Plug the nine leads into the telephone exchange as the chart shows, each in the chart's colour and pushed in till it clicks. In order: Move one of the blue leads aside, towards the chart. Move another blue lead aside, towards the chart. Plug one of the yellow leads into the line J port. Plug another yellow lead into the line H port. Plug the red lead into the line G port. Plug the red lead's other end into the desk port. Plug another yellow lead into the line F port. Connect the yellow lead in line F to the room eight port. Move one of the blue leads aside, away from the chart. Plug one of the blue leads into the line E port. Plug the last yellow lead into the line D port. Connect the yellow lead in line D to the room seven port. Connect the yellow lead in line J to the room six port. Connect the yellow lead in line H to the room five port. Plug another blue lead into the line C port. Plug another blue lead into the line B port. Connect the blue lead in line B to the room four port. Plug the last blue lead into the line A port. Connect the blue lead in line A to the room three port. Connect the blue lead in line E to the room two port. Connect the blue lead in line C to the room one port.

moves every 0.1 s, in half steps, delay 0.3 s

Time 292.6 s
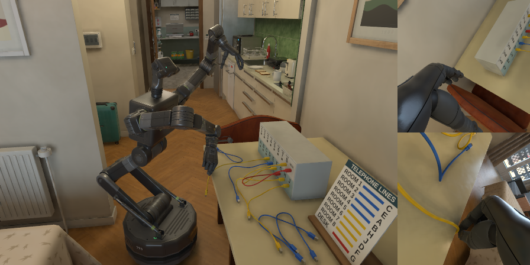C524 R505694547474597498510500400000t511543624i518550625m506545563r490543556l478542551e474606521 L543575650500600500409500542096t515512623i521394624m504394625r487393622l472396602e510584712

R486498499501500483500t505503498i500496498m500499504r500499502l500499501e489486493
R477498497502500476500t504489500i498511500m500499509r500498506l500499504e480484482
R473500497503500473500t504483501i498518500m500500508l501498508e478488478
R470500497503500470500i498517500m500500506r500499504e476492475
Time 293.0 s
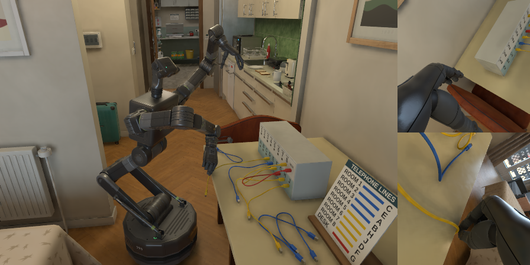C524 R505694548478597498510500400000t511543623i517550625m506545563r490543556l478542551e473604520 L543575650500600500409500542096t515512623i521394624m504394625r487393622l472396602e510584712

R471500498503500470500t500490501m500499503r500500502l501499504e475510466
R473500497503500470500t500496500m500500502r500500502e476524463
R476498498503500473500m500500502r500500502e478536462
R478498499501500478500r500500502e484530472
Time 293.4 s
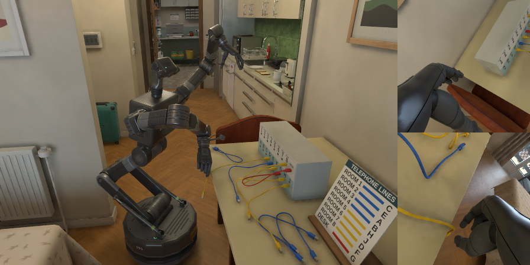C524 R501694547495600499510500400011t515529624i515565625m506544572r490541562l478540558e469602516 L543575650500600500409500542096t515512623i521394624m504394625r487393622l472396602e510584712

R486500499502500487500r500500502e489524481
R493498500500500493500
Rr500499501
Rr500499501
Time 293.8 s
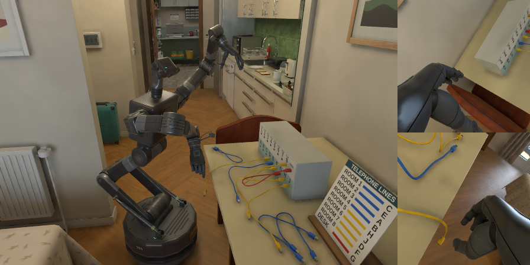C524 R496694547516599501510500401017t515525624i515569625m507544574r490541564l479539559e464609508 L543575650500600500409500542096t515512623i521394624m504394625r487393622l472396602e510584712

hold
hold
hold
hold
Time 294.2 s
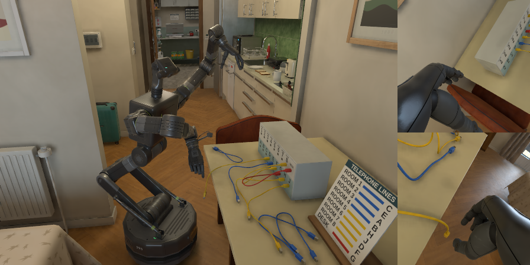C524 R496694547518598501510500401017t515525624i515569625m507544575r490540566l479539559e464610508 L543575650500600500409500542096t515512623i521394624m504394625r487393622l472396602e510584712

hold
hold
hold
hold
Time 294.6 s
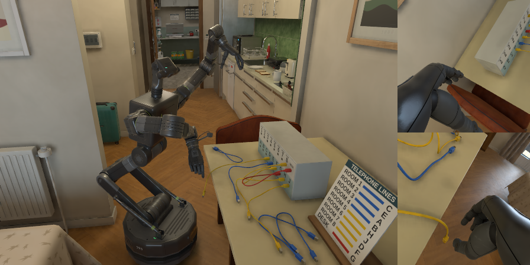C524 R496694547518598501510500401017t515525624i515569625m507544575r490540566l479539559e464610508 L543575650500600500409500542096t515512623i521394624m504394625r487393622l472396602e510584712

hold
hold
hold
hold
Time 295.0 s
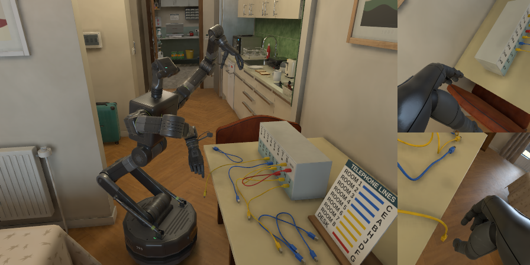C524 R496694547518598501510500401017t515525624i515569625m507544575r490540566l479539559e464610508 L543575650500600500409500542096t515512623i521394624m504394625r487393622l472396602e510584712

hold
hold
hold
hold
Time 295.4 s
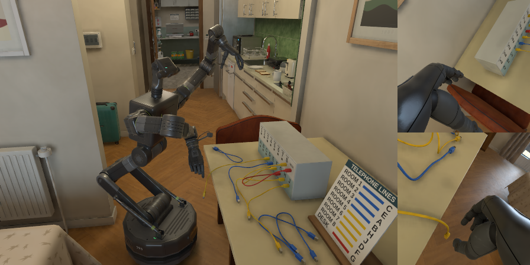C524 R496694547518598501510500401017t515525624i515569625m507544575r490540566l479539559e464610508 L543575650500600500409500542096t515512623i521394624m504394625r487393622l472396602e510584712

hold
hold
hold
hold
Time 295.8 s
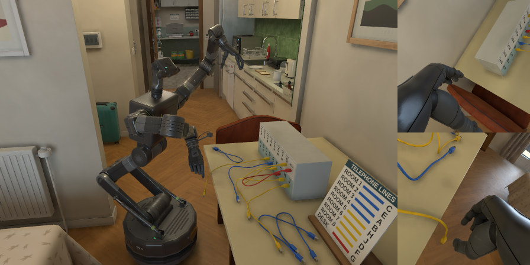C524 R496694547518598501510500401017t515525624i515569625m507544575r490540566l479539559e464610508 L543575650500600500409500542096t515512623i521394624m504394625r487393622l472396602e510584712

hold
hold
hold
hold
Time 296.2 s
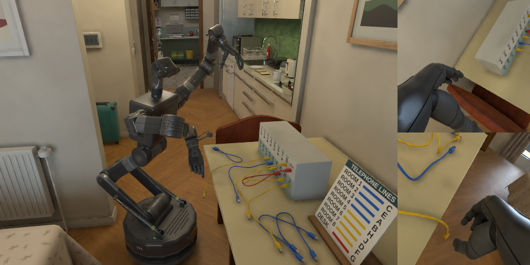C524 R496694547518598501510500401017t515525624i515569625m507544575r490540566l479539559e464610508 L543575650500600500409500542096t515512623i521394624m504394625r487393622l472396602e510584712

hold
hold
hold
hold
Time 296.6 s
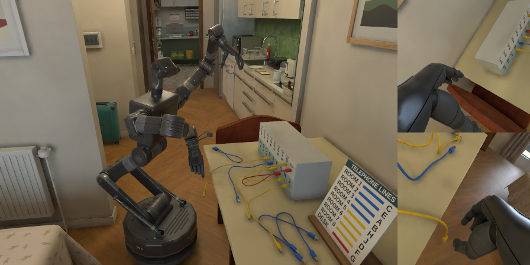C524 R496694547518598501510500401017t515525624i515569625m507544575r490540566l479539559e464610508 L543575650500600500409500542096t515512623i521394624m504394625r487393622l472396602e510584712

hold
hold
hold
R494506494503492498500
